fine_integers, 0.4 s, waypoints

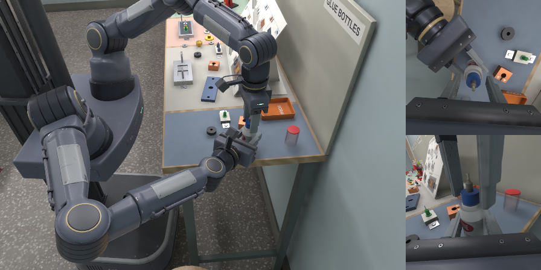R 553 -100 42, 49 85 -17, 87 -50 0, 40. L 548 -110 98, 0 0 -100, -26 96 0, 50. Base. Camera 486 -771 681, -8 72 -69, 100 8 -3
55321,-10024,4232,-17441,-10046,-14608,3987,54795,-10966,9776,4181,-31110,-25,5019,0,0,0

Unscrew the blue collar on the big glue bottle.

55328,-10034,4246,-17438,-10045,-14612,3239,54681,-11044,9791,4203,-31112,-17,1587,3,-2,-2
